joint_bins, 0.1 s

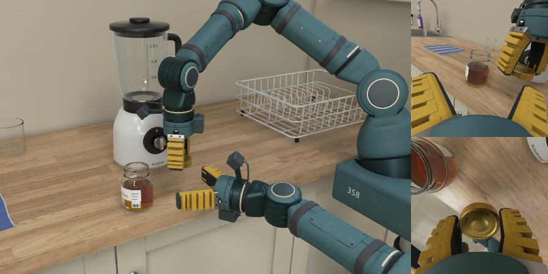R joints 47 37 46 100 -54 63 -118, 541 -332 93, 0 0 -100, -63 -77 0, 53. L joints 27 105 69 104 -14 -28 80, 573 -226 80, 57 -82 -1, -82 -57 0, 87. Torso joints 124. Camera 978 467 516, -50 -78 -38, -85 53 2

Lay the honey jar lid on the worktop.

127 132 124 130 123 122 131 94 136 124 126 140 130 125 127 255 128
